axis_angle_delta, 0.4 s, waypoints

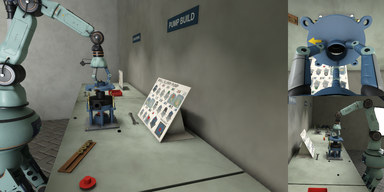R 450 -33 1102, 1 0 -100, 51 86 0, 53, tips 0 -34 146, 31 18 147, -29 18 146. Base. Camera 412 -1109 1258, 27 94 -22, 96 -27 1

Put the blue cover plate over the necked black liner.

position: -0.1 0.3 -0.7; rotation: 0.18 0.16 0.97 1.2; gripper: 3.8; thumb: 0.0 2.6 -1.1; index: -3.3 -2.0 -1.7; middle: 3.1 -1.8 -1.6
base: 0.0 0.0 0.0
